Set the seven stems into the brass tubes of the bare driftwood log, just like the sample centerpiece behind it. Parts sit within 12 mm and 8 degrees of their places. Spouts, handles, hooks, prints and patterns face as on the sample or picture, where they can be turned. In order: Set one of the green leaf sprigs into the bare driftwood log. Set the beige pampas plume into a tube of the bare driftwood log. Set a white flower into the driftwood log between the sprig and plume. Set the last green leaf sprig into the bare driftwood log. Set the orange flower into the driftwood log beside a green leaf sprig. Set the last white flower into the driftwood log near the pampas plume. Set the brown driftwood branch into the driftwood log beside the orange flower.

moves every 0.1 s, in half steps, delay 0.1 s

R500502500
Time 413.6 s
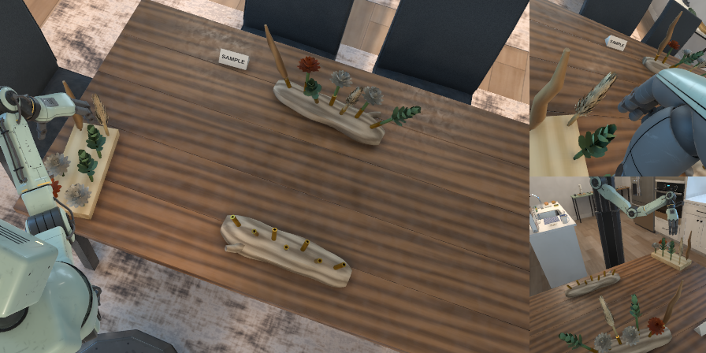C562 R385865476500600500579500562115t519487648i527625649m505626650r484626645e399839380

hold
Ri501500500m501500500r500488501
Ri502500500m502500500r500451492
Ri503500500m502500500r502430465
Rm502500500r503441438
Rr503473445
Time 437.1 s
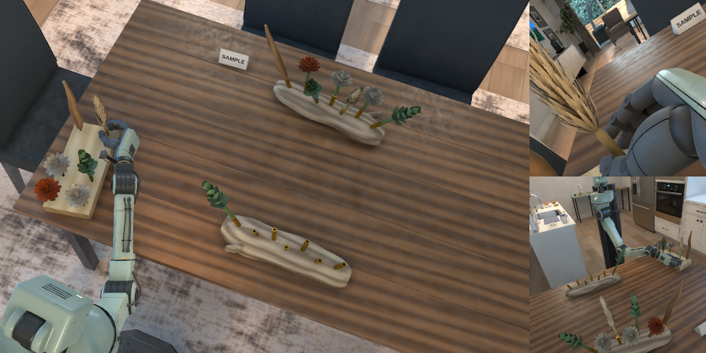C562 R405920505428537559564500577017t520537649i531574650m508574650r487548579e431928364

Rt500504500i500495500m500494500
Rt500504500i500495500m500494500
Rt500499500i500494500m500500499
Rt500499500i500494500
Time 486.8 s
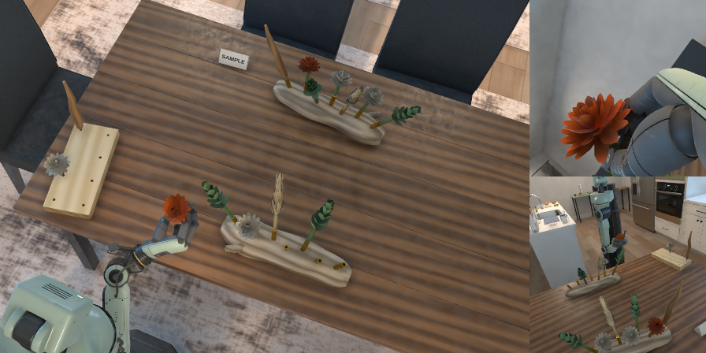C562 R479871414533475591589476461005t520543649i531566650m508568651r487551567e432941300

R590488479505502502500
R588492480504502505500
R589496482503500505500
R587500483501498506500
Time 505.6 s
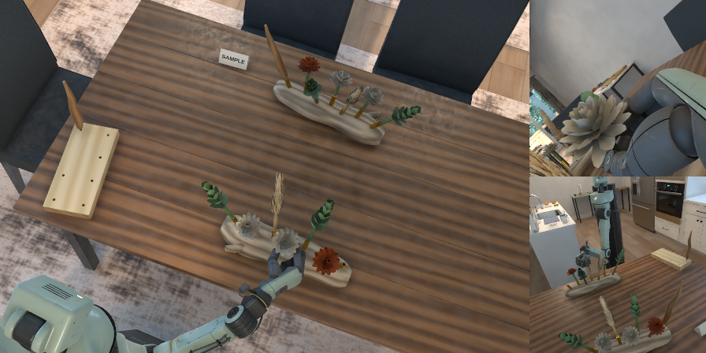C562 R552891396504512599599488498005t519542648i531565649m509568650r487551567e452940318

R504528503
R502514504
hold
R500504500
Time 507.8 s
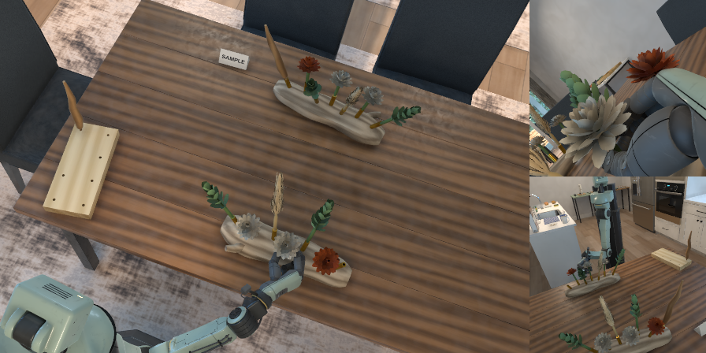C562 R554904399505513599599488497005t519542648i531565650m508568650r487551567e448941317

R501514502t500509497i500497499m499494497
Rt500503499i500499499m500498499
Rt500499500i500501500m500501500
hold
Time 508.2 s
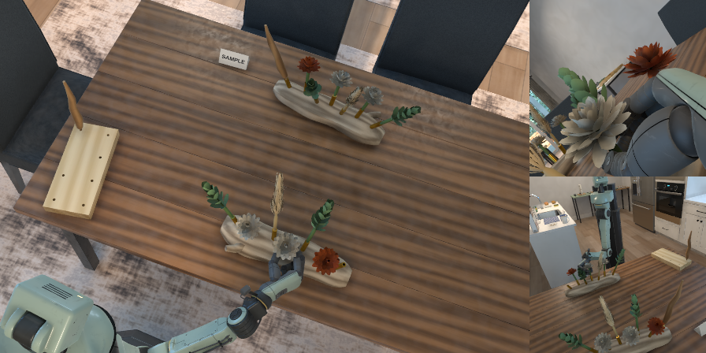C562 R554906399505512599599487497007t519541648i531566650m508568651r487551567e447941317

Rt500499500i500501500m500501500
Ri500501500m500501500
Rt500497500i500503500m500503500
Rt500494500i500509500m500509499r500499504
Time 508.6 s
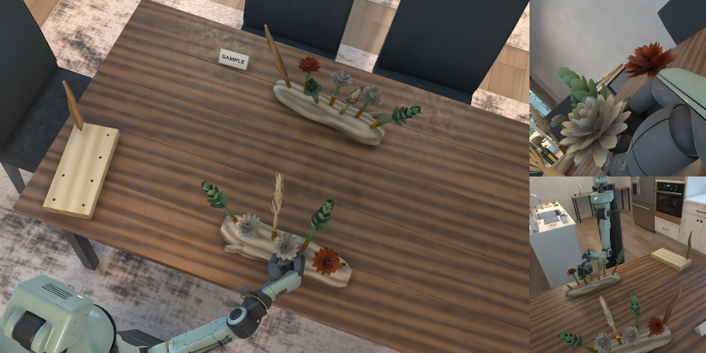C562 R554906399505512599599487497010t519539648i531567650m508570651r487551567e447941317

Rt500491500i500512500m500511499r500499506
Ri500510500r500499506
Rt500497500m500503500r500499507
Rr500499506
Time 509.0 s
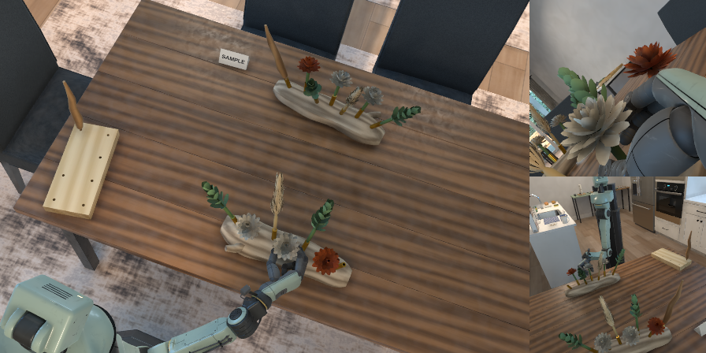C562 R554906399505512599599487497030t519531648i531579650m508581650r487550573e447941317

Rr500499505
hold
Rr500499501
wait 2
R501510473
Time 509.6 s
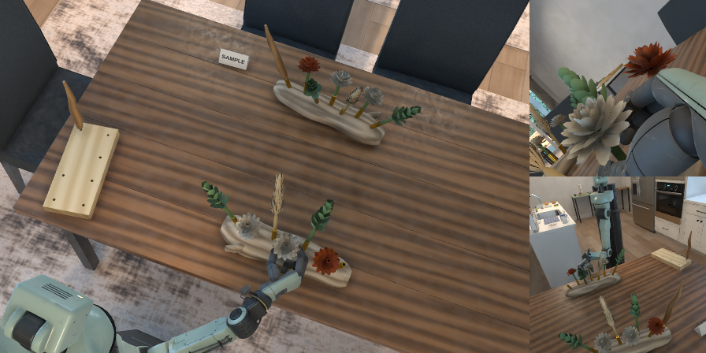C562 R554906399505512599599487497030t519531648i531580650m508580650r487548580e447941317

R499518447
R499520432
R498520430
R489520445500498500500
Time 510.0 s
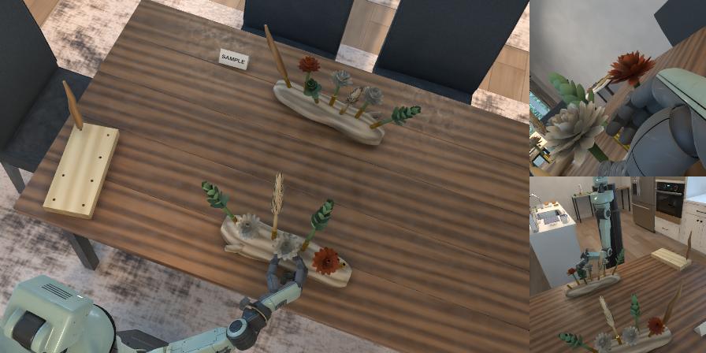C562 R554909389505512599599487497030t519531648i531580650m508580650r487548579e443941315

R477518465498494501500
R450518484495490504500
R425518500493484508500
R407514518494480510500t500501500
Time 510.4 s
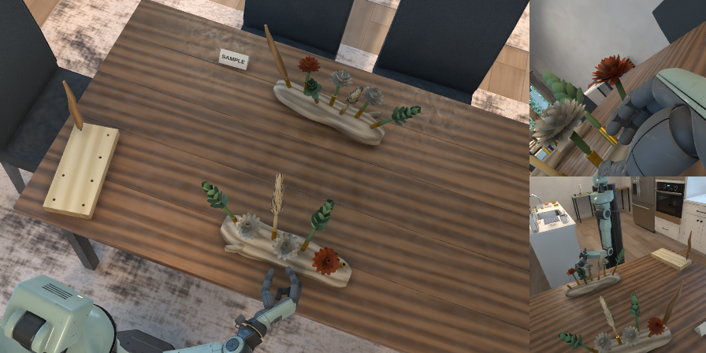C562 R548912381501514599599488501030t519531648i531580650m508580650r487548579e437942313

R402510531494478512500
R403506542492476511500
R402502546492476511500
R405496552492476511500
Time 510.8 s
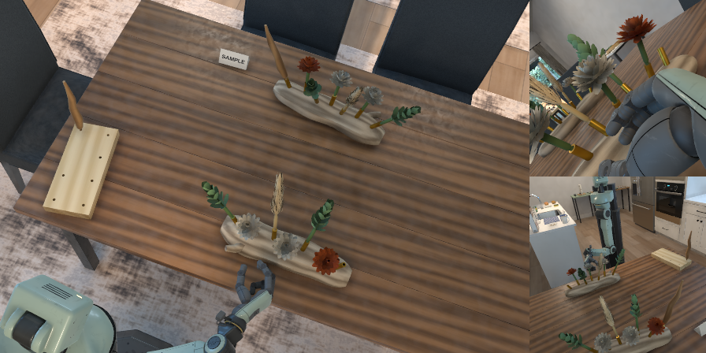C562 R526915386484519597599497516029t519532648i531580650m508580650r487548579e427942311

R408494557491476509500t500497500i500503500m500503500
R410494563493476508500t500494500i500506500m500506500
R411492564494476510500t500491500i500509500m500509500
R412492566494478507500t500493500i500507500m500507500
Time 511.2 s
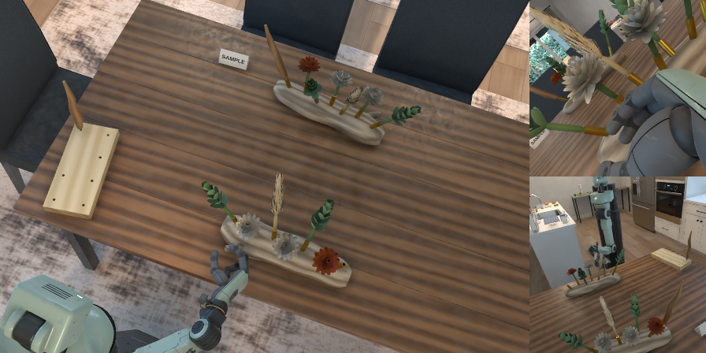C562 R505913399467523592594505533035t519529648i531583650m508583650r487548579e422942308

R415492567496480506500
R415492569496484506500
R414492572498486505500
R417494573499488503500
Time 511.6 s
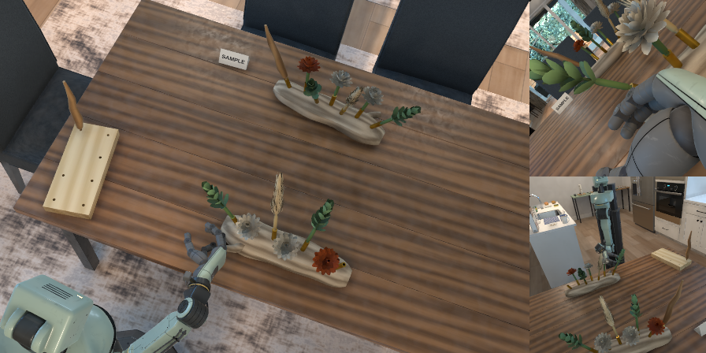C562 R485911413453524585588512546048t519523648i531590650m509590650r487548579e424942306

R420498569501490502500
R422500568
R422500568503496501500
R422500568503496501500
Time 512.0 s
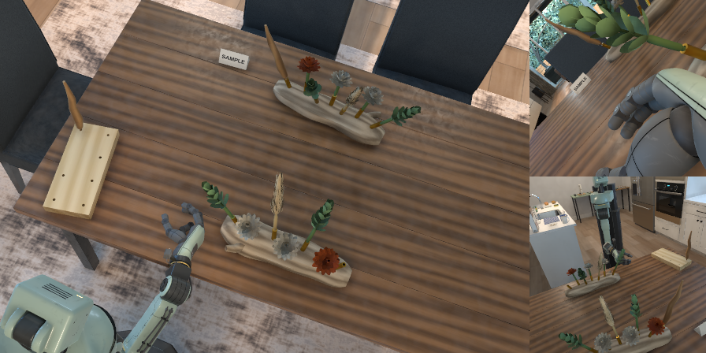C562 R467910428447524581585513552048t519523648i531590650m509590650r487548579e427942305

R424502569504498500500
R423504570506500499500
R417504573506500499500
R414504574506502499500
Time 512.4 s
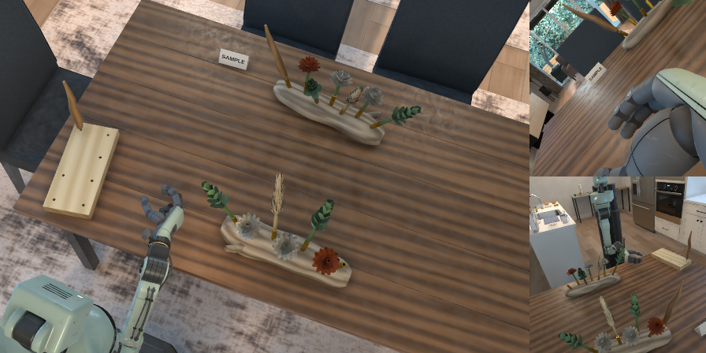C562 R450911443446521581584512553048t519523648i531590650m509590650r487548579e431942308

R414506574506502499500
R414506574508504498500
R414506574508504498500
R411506573508504498500
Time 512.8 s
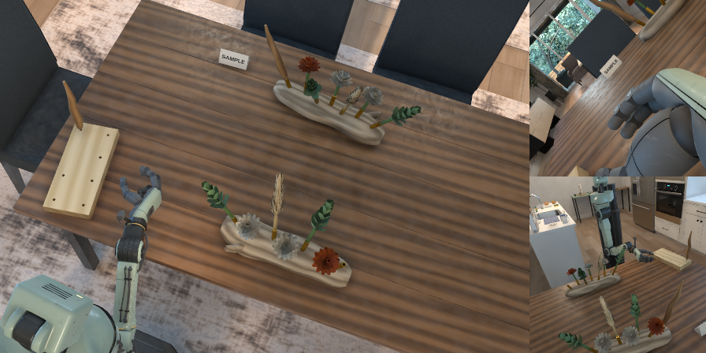C562 R429912461448518584585508552048t519523648i531590650m509590650r487548579e432942321

R410504572508504498500
R409502570508504498500
R409504570508504498500
R411504569508502498500
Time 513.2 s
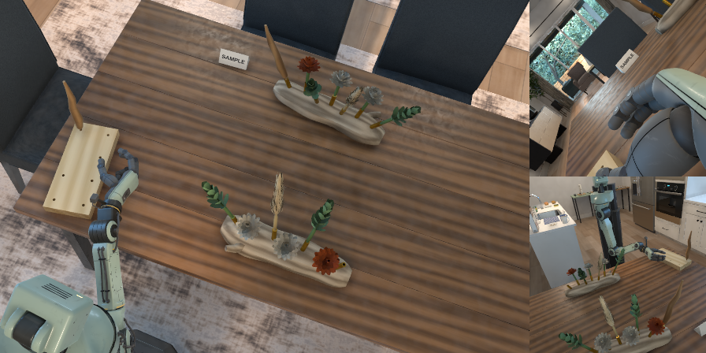C562 R409912477451513586587504549048t519523648i531590650m509590650r487548579e427939336

R415504567508502498500
R428502558506502499500
R448500545
R469502528502502499500
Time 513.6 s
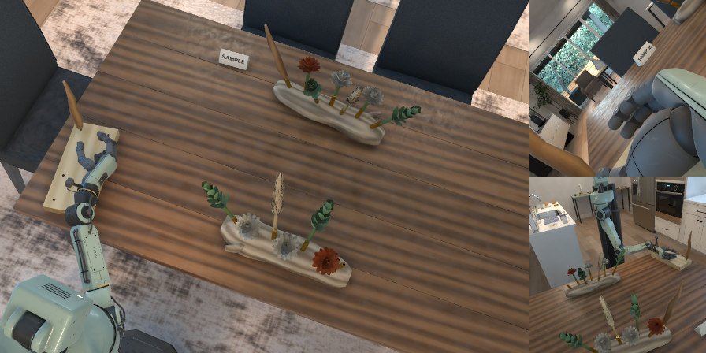C562 R394912490453509588588500547048t519523648i531590650m509590650r487548579e421935346

R485502516
R493502508
hold
hold
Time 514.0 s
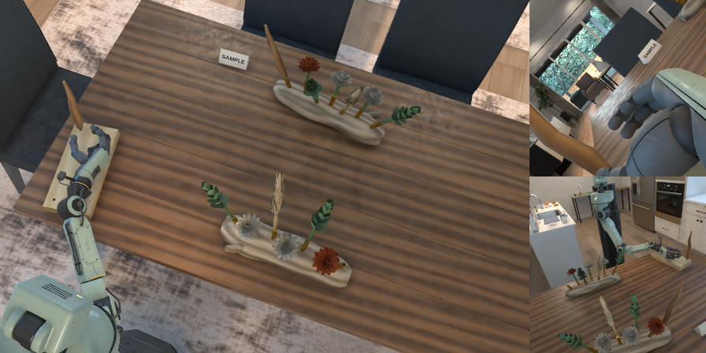C562 R389912494454508588589500547048t519523648i531590650m509590650r487548579e418933351

hold
R492502520
R480502538498500501500
R474500548
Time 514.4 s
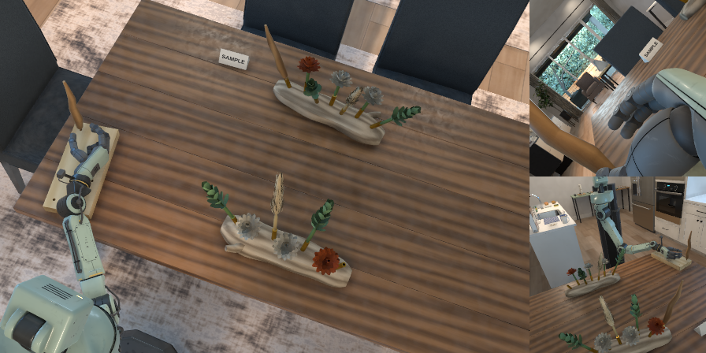C562 R387912499453509588588500547048t519523648i531590650m509590650r487548579e416931355

R475502545
R479500539
R482500533
R489502519
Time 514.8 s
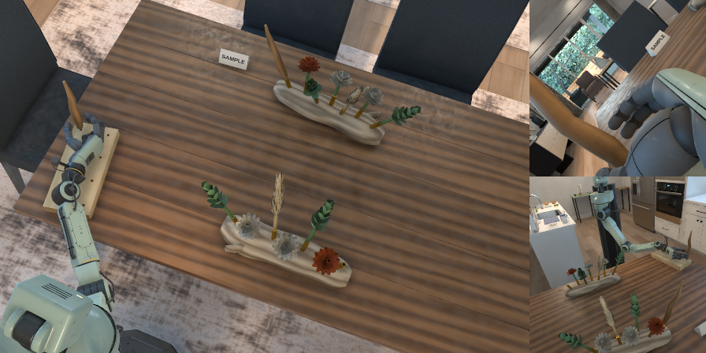C562 R383912507454509588588500547048t519523648i531590650m509590650r487548579e413927362

hold
R502502499
Rt501502500i500499500m500498500
Rt501505500i500496500m500495500
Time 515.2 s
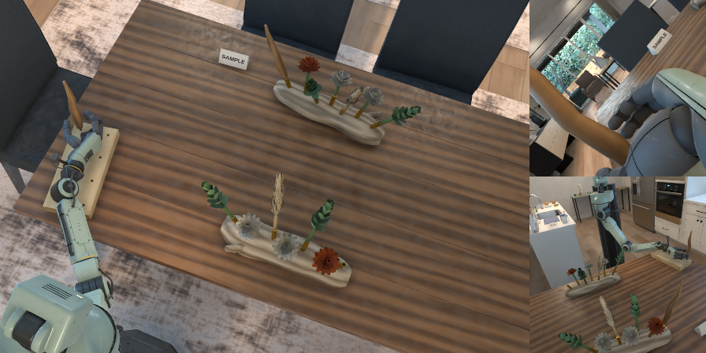C562 R382912508454509588588500547048t519523648i531590650m509590650r487548579e412926364

hold
Rt500504500i500496500m500495500
Rt500503500i500496500m500495500
Rt500503500i500496500m500495500
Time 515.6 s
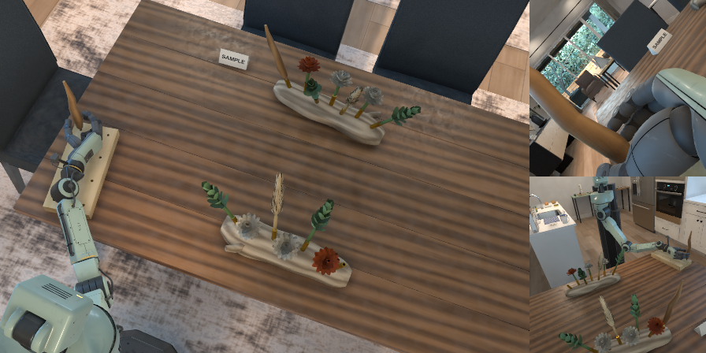C562 R382912508454509588588500547038t520528648i531585650m508584650r487548579e412926364

Rt500503500i500496500m500495500
Rt500503500i500496500m500495500
Rt500503500i500496500m500495500
Rt500503500i500496500m500495500
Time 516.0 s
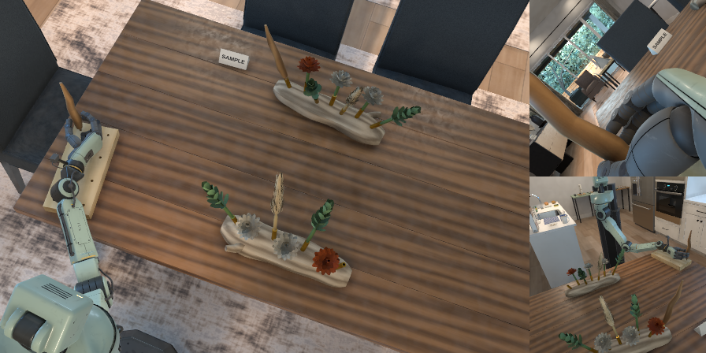C562 R382912508454509588588500547029t520531648i531580650m508578650r487548579e412926364

Rt500499500i500496500m499500500
Ri500496500m500501499
Ri500496500
Ri500498500
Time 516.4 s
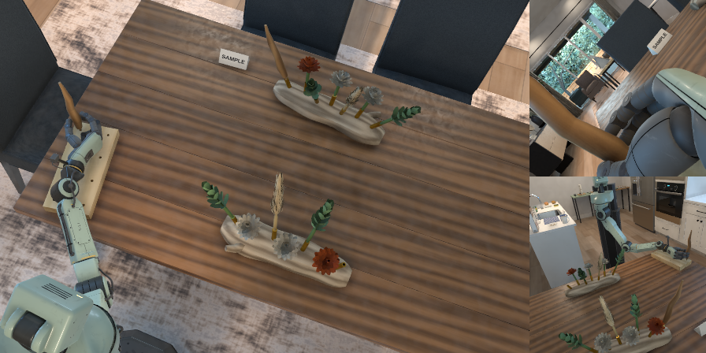C562 R382912508454509588588500547028t520530649i531576650m508578650r487548579e412926364

Rt500506499m500497499
Rt500509498i499499499m499496499r500500497
Rt500507499r500500496
Rt500506499i499497499
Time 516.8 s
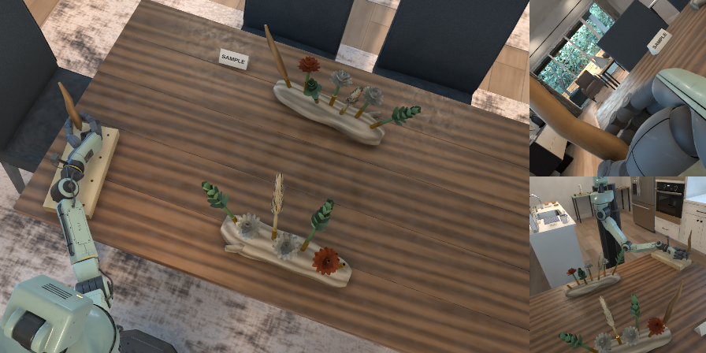C562 R382912508454509588588500547026t520531648i531576650m508577649r487548578e412926364

Rt501507499m500496499r500500496
Rt501508499i500496499
Ri500495499m500495499r500500497
Rt501509499r500501497
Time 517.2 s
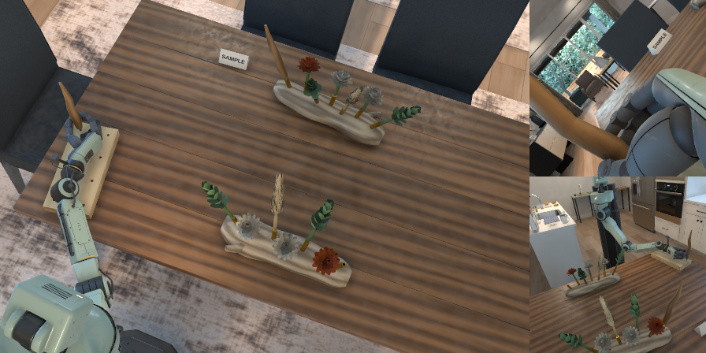C562 R382912508454509588588500547025t520532649i531576650m508577649r487548573e412926364

Rt500509498r500501497
Rr500501497
Rt500510497m500495498r500501497
R500498500
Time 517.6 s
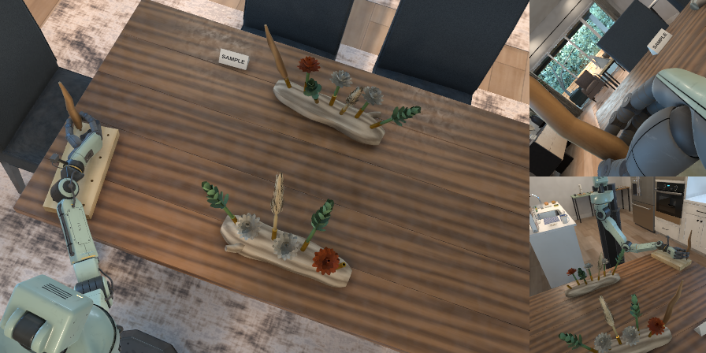C562 R382912508454509588588500547025t520532649i531575650m508577650r487549569e412926364

R500482500t501510498m500494498r500502499
R498460501i499495498r499502499
R500448500t501511498
R504446498t501512497
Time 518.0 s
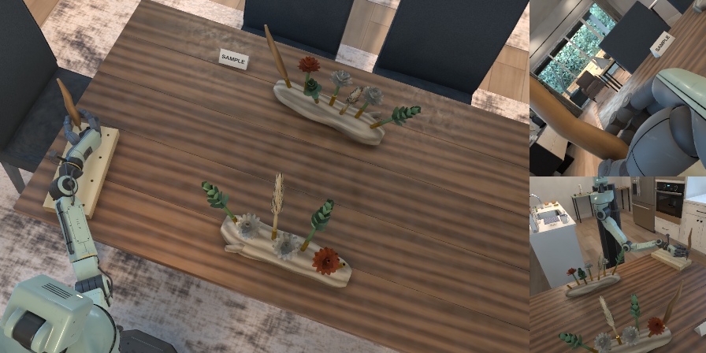C562 R382906508454509588588500547025t519532649i531575650m508576650r486552567e412925365

R518448491501500502500i499495499
R538450482500500504500
R568450466500500504500
R592446452499500507500
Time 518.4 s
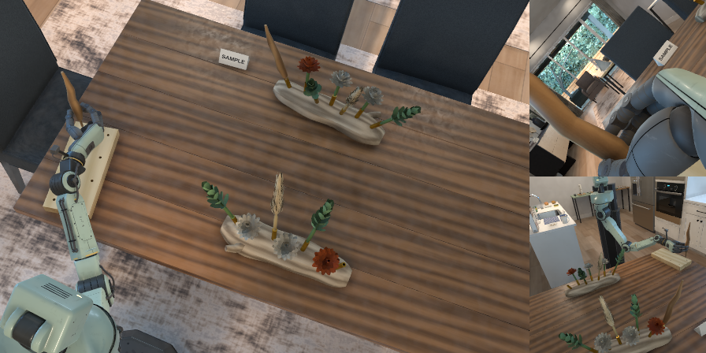C562 R388894505453508588588502547024t520532648i531575650m508576650r486552567e413925365

R607446445500500509500
R611448441500502509500
R615450439498502510500
R614450437498502510500
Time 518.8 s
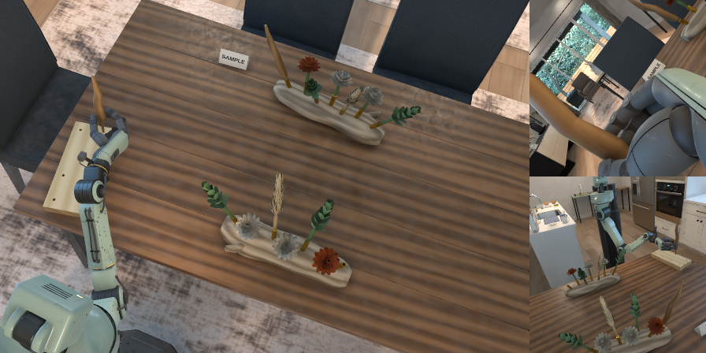C562 R412882493454507588588508546024t520532648i531575650m508576650r486552567e422930359

R611448436498502510500
R611448436498502510500
R611446436498502510500
R611446436498502510500
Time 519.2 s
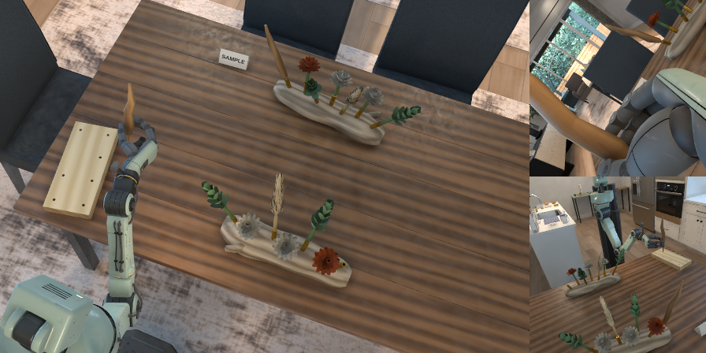C562 R436870478454505589588516545024t520532648i531575650m508577650r486552567e432932356

R611448436498502510500
R613448435495502509500
R613450435497502508500
R614454437497504508500
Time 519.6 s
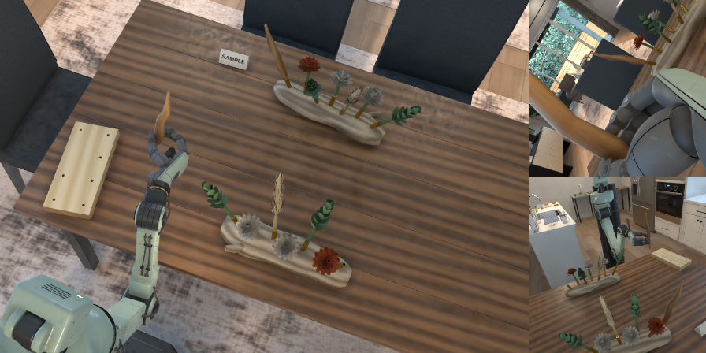C562 R461857463454504589587523544024t520532648i531575650m508577650r486552567e445930359

R618458435496504506500
R618462435498504505500
R618468437500504504500
R619472439500504504500
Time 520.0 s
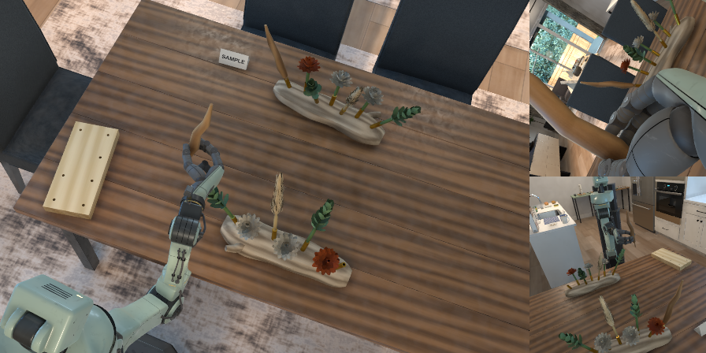C562 R487848449457503590587528541024t520532648i531575650m508577650r486552567e464925360

R622480440501504502500
R624486439501504502500
R625492441503506501500i499494498m500493497
R625498441502506499500
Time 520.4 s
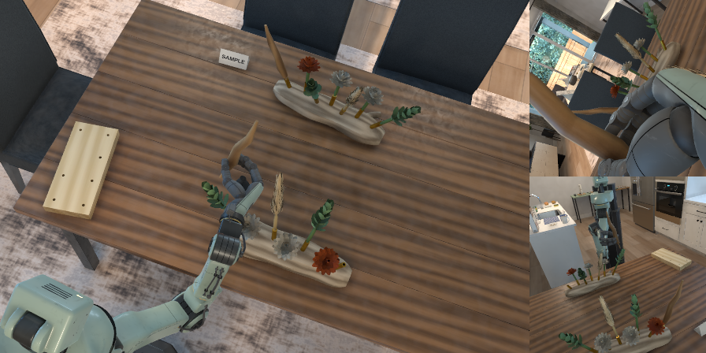C562 R514844435459501591587529539024t520532648i531575650m508577650r486552567e482919352

R624506443502506499500
R626510444504508498500
R625514447504508498500
R625520447504508498500
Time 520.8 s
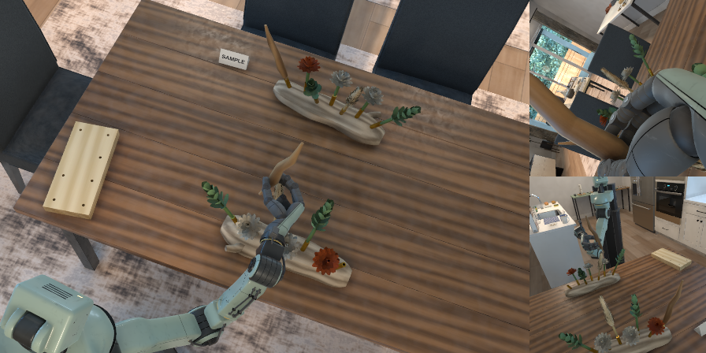C562 R543845423463500593589528535024t520532648i531575650m509576649r486552567e494916341

R624526448504508498500
R624532448504508498500
R622536449504508498500
R619542448504508500500
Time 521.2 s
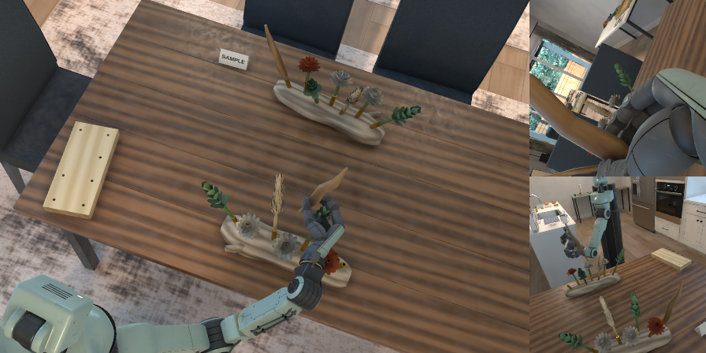C562 R571850411467498594591525532024t520532648i531575650m509576649r486552567e502912332

R617550449504508500500
R613558449503508501500
R602566449503508505500
R592574452502506508500
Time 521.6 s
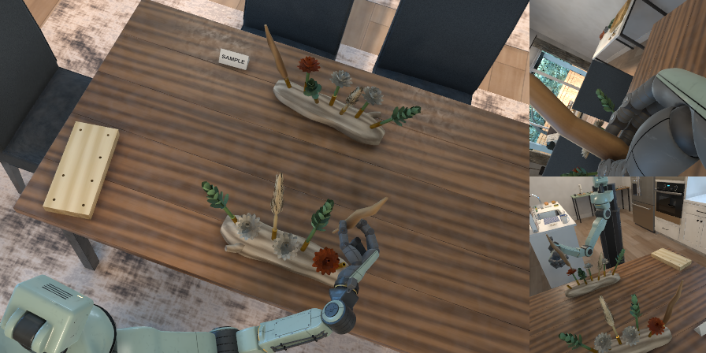C562 R597861399471494596592525529024t520532648i531575650m509576649r486552567e509906325

R576586455499506512500
R560594458498506514500
R538590469497504512500
R514574482497502508500
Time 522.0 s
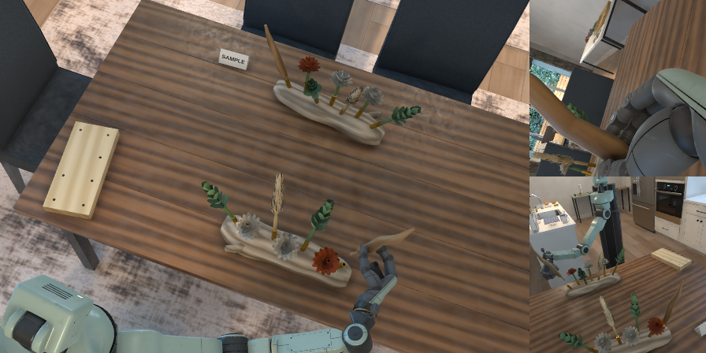C562 R613880389475492596591533527024t520532648i531575650m509576649r486552567e514900319

R498552492498502505500
R493530499
R495514503
R497508504
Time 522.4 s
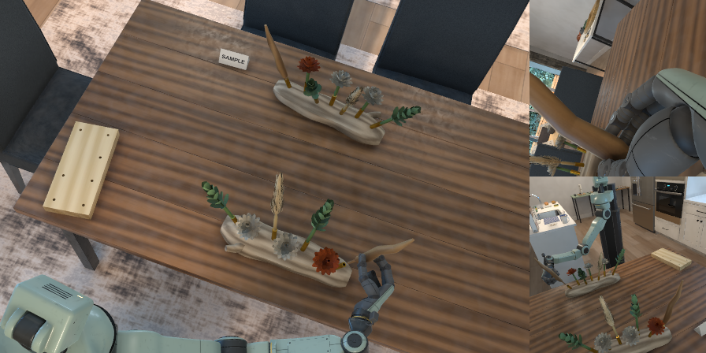C562 R613889387476492597590536525024t520532648i531575650m509576649r486552567e513902318

hold
hold
R497506499
R493510499500498500500
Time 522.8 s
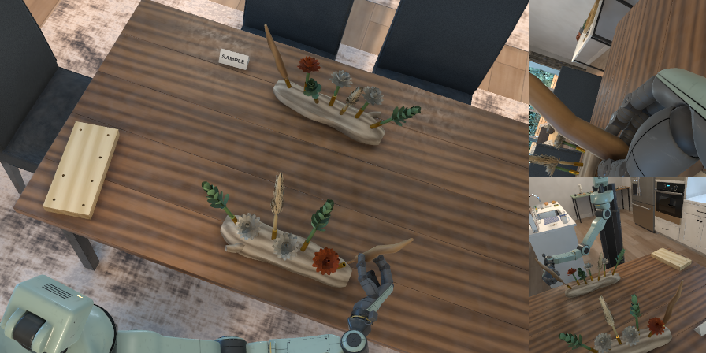C562 R612890387476492597590536525024t520532648i531575650m509576649r486552567e513903318

R493512499
R493512499
R493512499
R496510500
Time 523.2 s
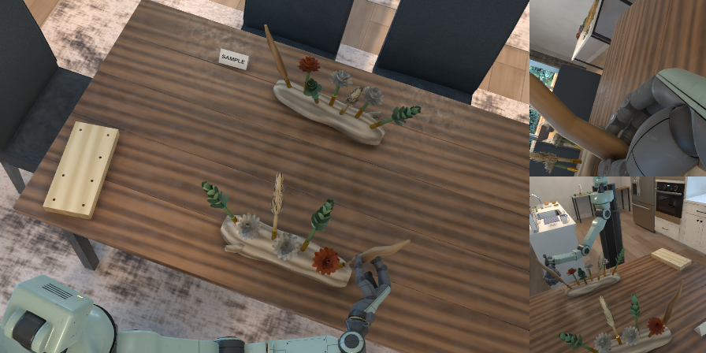C562 R611892387475492597590536526024t520532648i531575650m509576649r486552567e511904317

R496510502
R496510502
hold
hold
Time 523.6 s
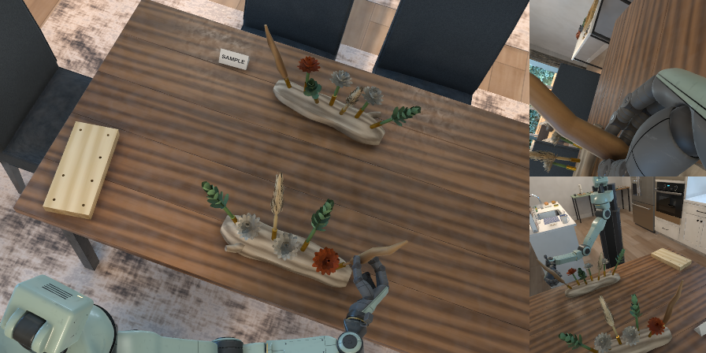C562 R610894387475492597590536526024t520532648i531575650m509576649r486552567e511905318

R500502500
hold
R498504501
R494514501498500501500
R492526502
R490530502501500502500
R493528503500500504500
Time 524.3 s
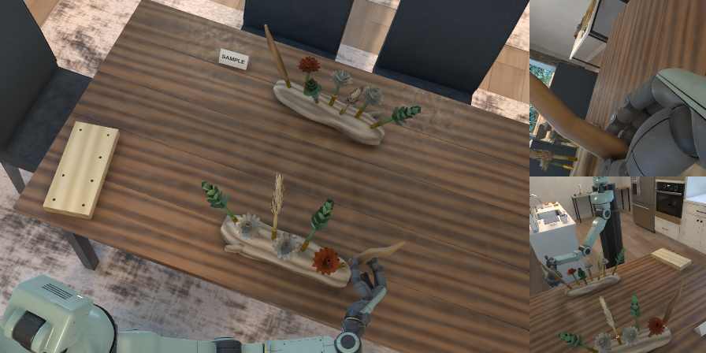C562 R609897387475493597589537526024t520532648i531575650m509576649r486552567e509907318

R496520502
R501514502499498503500t501509498i499496499m499495498
R501508502499498503500t500503500i500499500m500498500
R500502500t500499500i500501500m500501500
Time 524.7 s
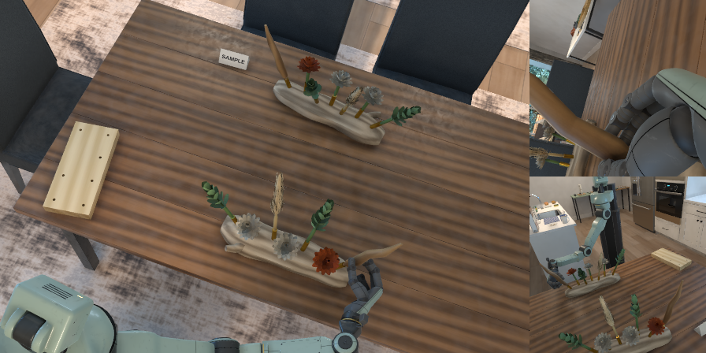C562 R608901388475492596588539526024t520532648i531575650m508576649r486552567e508908318

hold
Ri500501500m500501500
Rt500499500i500501500m500501500
Rt500497500i500503500m500503500
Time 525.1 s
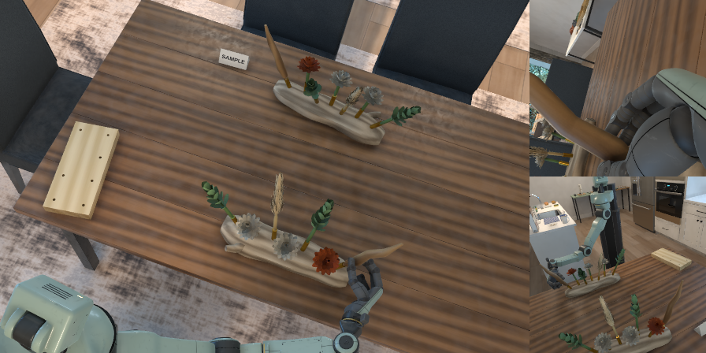C562 R608901388475492596588540526028t520530649i531576650m508578650r486552567e509907318

Rt500493500i500509500m500509500r500498503
Rt500491500i500512500m500511500r501497507
Ri500510500m500509500r501497508
Rt500498500r500498507
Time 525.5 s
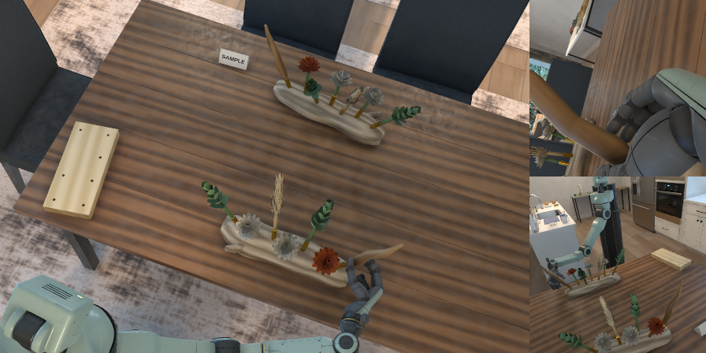C562 R608901388475492596588540526042t520524649i531585650m509586650r486550570e509907318

Ri500502500r500500505
Rr500500504
hold
hold
